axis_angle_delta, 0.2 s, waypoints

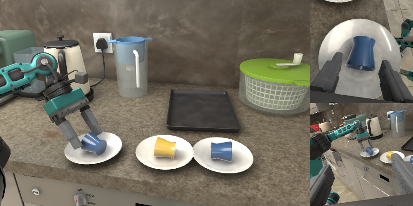R 377 -64 1172, -29 96 -7, 96 28 -4, 94. L 228 470 963, 34 -47 -82, -81 -59 0, 61. Camera 179 -118 1318, 35 84 -42, 92 -39 -1

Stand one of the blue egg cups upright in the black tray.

right position: 0.0 0.0 0.0
left position: 0.2 -0.2 -0.9; rotation: -0.12 -0.59 0.80 0.6
